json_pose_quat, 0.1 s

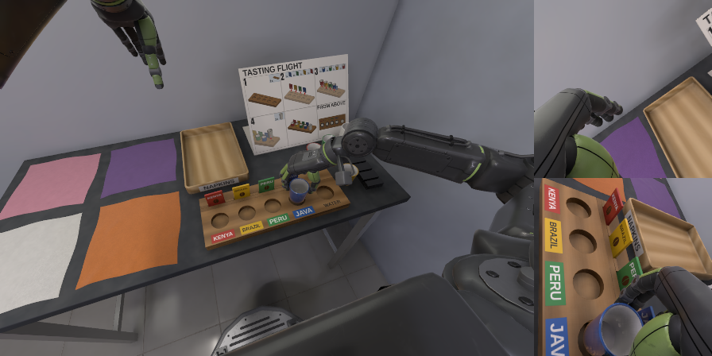R 408 -222 83, 0 0 -100, 58 82 0, 49, tips 15 13 124, 24 77 125, 7 77 125, -10 42 56, -22 42 51. L 588 51 372, 0 0 -100, -100 0 0, 96, tips 15 12 123, 21 -106 124, 4 -106 125, -13 -107 122, -28 -104 102. Base. Head -18 50. Camera 97 -26 552, 61 -20 -77, -31 -95 0
{"right": {"position": [0.408, -0.222, 0.083], "rotation": [0.001, 0.303, 0.953, -0.002], "gripper": 0.049, "thumb": [0.015, 0.013, 0.124], "index": [0.024, 0.077, 0.125], "middle": [0.007, 0.077, 0.125], "ring": [-0.010, 0.042, 0.056], "little": [-0.022, 0.042, 0.051]}, "left": {"position": [0.588, 0.051, 0.372], "rotation": [0.000, -0.707, 0.707, 0.001], "gripper": 0.096, "thumb": [0.015, 0.012, 0.123], "index": [0.021, -0.106, 0.124], "middle": [0.004, -0.106, 0.125], "ring": [-0.013, -0.107, 0.122], "little": [-0.028, -0.104, 0.102]}, "base": [0.000, 0.000, 0.000], "head": [-0.314, 0.871]}

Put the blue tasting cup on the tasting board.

{"right": {"position": [0.407, -0.222, 0.076], "gripper": 0.034, "thumb": [0.015, 0.025, 0.123], "index": [0.023, 0.071, 0.124], "middle": [0.007, 0.070, 0.124], "little": [-0.021, 0.042, 0.051]}}
